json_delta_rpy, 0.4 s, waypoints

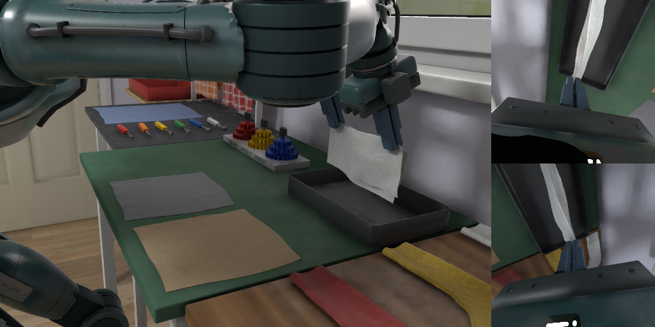R 598 -211 152, 41 1 -91, 91 7 41, 2. L 588 -70 154, 43 3 -90, -90 -6 -43, 3. Base. Camera 130 -728 327, 37 87 -32, 92 -38 3

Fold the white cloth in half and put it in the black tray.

{"right": {"position": {"x": 50.7, "y": 3.4, "z": -3.1}, "rotation": {"roll": 0.0, "pitch": -2.2, "yaw": 0.0}, "grip": 0.03}, "left": {"position": {"x": 52.0, "y": 2.9, "z": -3.8}, "rotation": {"roll": -0.1, "pitch": -1.9, "yaw": 0.0}}, "base": {"forward": 0.0, "left": 0.1, "turn_left": 0.0}}
